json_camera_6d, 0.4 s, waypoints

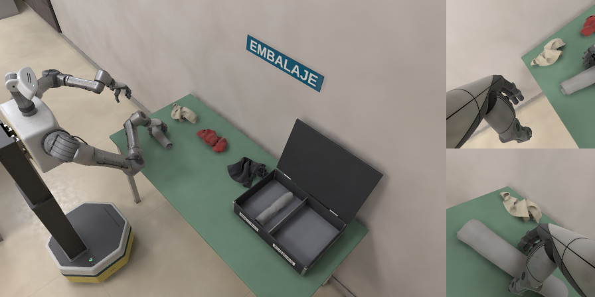R -443 -109 2188, -2 66 75, 78 -46 43, 72, tips 11 6 134, 25 94 135, 7 95 135, -12 95 132. L -667 -332 2182, -8 71 70, -69 47 -56, 59, tips 12 -13 134, 25 -88 136, 6 -89 135, -12 -89 132. Base. Camera 1603, 2 -67 -75
{"right": {"position": [-0.443, -0.109, 2.188], "rotation": [-0.630, -0.588, 0.507, 0.777, -0.461, 0.429], "gripper": 0.072, "thumb": [0.011, 0.006, 0.134], "index": [0.025, 0.094, 0.135], "middle": [0.007, 0.095, 0.135], "ring": [-0.012, 0.095, 0.132]}, "left": {"position": [-0.667, -0.332, 2.182], "rotation": [0.721, 0.528, -0.448, -0.687, 0.467, -0.556], "gripper": 0.059, "thumb": [0.012, -0.013, 0.134], "index": [0.025, -0.088, 0.136], "middle": [0.006, -0.089, 0.135], "ring": [-0.012, -0.089, 0.132]}, "base": [0.000, 0.000, 0.000]}

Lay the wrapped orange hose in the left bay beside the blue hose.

{"right": {"position": [-0.443, -0.098, 2.199], "rotation": [-0.629, -0.589, 0.507, 0.777, -0.457, 0.433], "gripper": 0.071, "thumb": [0.011, 0.007, 0.133], "index": [0.025, 0.095, 0.135], "middle": [0.007, 0.095, 0.135], "ring": [-0.012, 0.095, 0.132]}, "left": {"position": [-0.667, -0.332, 2.182], "rotation": [0.721, 0.528, -0.449, -0.688, 0.467, -0.556], "gripper": 0.059, "thumb": [0.013, -0.013, 0.134], "index": [0.025, -0.089, 0.136], "middle": [0.006, -0.089, 0.135], "ring": [-0.012, -0.089, 0.132]}, "base": [0.000, 0.000, 0.000]}
